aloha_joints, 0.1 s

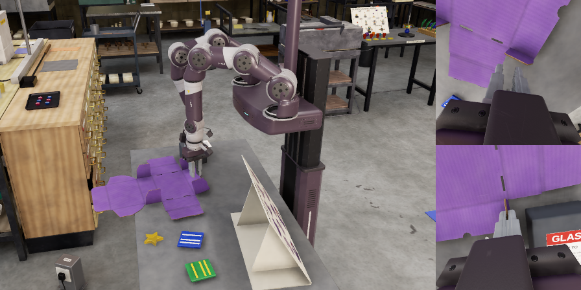R joints 3 58 36 105 -1 -32 -5, 344 -200 73, 23 0 -97, 5 -100 1, 2. L joints -28 55 22 102 -18 0 -29, 354 31 117, 1 0 -100, -97 -25 -1, 19. Torso joints 896. Base. Camera 693 1549 1026, -25 -86 -45, -96 28 -1
[-0.494, 0.967, 0.380, 1.783, -0.313, 0.001, -0.509, 0.20, 0.046, 1.012, 0.629, 1.838, -0.015, -0.566, -0.085, 0.03, 0.896, 0.000, 0.000, 0.000]

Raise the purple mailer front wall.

[-0.498, 1.052, 0.219, 1.862, -0.374, -0.001, -0.583, 0.20, 0.039, 1.030, 0.511, 1.767, 0.009, -0.222, -0.092, 0.00, 0.895, 0.000, 0.000, 0.000]
